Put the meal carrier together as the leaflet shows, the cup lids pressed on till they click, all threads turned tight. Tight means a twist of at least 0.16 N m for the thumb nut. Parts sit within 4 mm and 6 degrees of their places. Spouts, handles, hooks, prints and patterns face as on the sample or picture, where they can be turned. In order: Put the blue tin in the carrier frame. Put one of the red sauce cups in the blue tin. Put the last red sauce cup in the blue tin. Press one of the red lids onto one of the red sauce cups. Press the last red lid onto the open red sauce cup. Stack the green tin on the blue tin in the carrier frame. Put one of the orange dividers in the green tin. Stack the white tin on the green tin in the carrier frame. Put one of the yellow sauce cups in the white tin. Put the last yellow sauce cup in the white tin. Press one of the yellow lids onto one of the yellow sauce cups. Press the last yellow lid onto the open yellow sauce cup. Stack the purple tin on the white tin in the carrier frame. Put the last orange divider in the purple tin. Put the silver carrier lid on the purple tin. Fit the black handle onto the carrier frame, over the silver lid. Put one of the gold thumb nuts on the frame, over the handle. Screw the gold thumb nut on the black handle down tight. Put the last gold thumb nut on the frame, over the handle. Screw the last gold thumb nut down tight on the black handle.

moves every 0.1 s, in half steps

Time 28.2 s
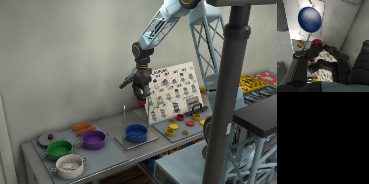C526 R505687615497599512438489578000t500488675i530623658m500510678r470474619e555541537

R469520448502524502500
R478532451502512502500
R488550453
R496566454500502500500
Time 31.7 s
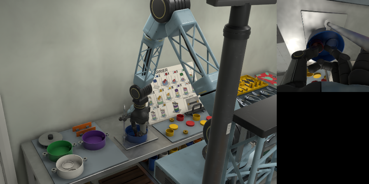C526 R503728593495598517445483582003t500486674i530623658m500513678r470474619e531554543

Rt500495499m500503500
Rt500494500m500502500
Rt500492502m500501500
Rt500492503
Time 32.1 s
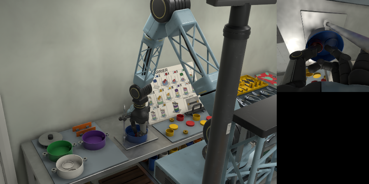C526 R503728594495598517445483582009t500482674i530623658m500515678r470474619e531554543

Rt500494503
Rt500497503
Rt500499502
Rt500501502
Rt500501501
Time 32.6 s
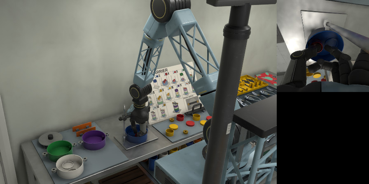C526 R503728593496598517445483582009t500482676i530623658m500515678r470474619e532554543

Rt500502500
R502492498t500501498
R504474497t500500497
R514456489t500499498
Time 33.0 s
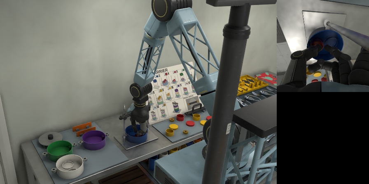C526 R504725593495598517445483582008t500484674i530623658m500515678r470474619e533552541

R531444481t500498500
R550444473t500498502
R562448473
R560462482500492500500t500499501
